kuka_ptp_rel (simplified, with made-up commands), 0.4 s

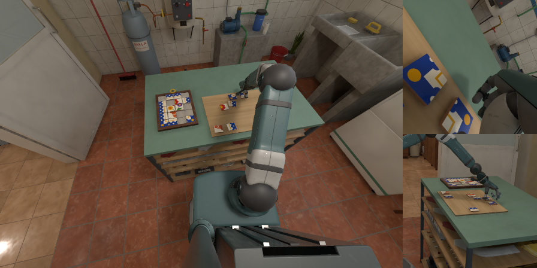R joints 12 52 82 5 -28, 740 -145 31, 6 -30 -95, 98 18 1, 32, tips 15 14 109, 16 80 110, 6 44 74. Torso joints 608. Base. Camera 7 172 723, 50 -1 -87, -2 -100 0

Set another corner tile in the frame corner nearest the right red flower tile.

PTP_REL {A1 0.22, A2 0.38, A3 0.01, A4 -0.46, A5 -0.33}
GRIP(32.6)
